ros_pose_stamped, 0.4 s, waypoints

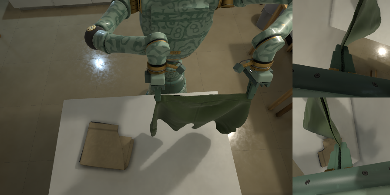R 547 -123 556, 43 0 -90, 90 0 43, 3. L 550 231 555, 43 0 -90, -90 -1 -43, 3. Base. Camera 893 -146 1246, -45 -3 -89, 2 100 -4
right_pose: {position: {x: 0.5470, y: -0.1235, z: 0.5564}, orientation: {x: 0.690, y: 0.690, z: 0.156, w: 0.153}}
right_gripper: {position: 0.0031}
left_pose: {position: {x: 0.5502, y: 0.2310, z: 0.5551}, orientation: {x: -0.692, y: 0.688, z: -0.154, w: 0.157}}
left_gripper: {position: 0.0031}
base: {forward: 0.0000, left: 0.0000, turn_left: 0.000}

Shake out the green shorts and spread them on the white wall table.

right_pose: {position: {x: 0.5460, y: -0.1235, z: 0.5572}, orientation: {x: 0.689, y: 0.690, z: 0.157, w: 0.154}}
right_gripper: {position: 0.0000}
left_pose: {position: {x: 0.5492, y: 0.2310, z: 0.5560}, orientation: {x: -0.692, y: 0.688, z: -0.155, w: 0.157}}
left_gripper: {position: 0.0004}
base: {forward: 0.0344, left: 0.0000, turn_left: 0.000}
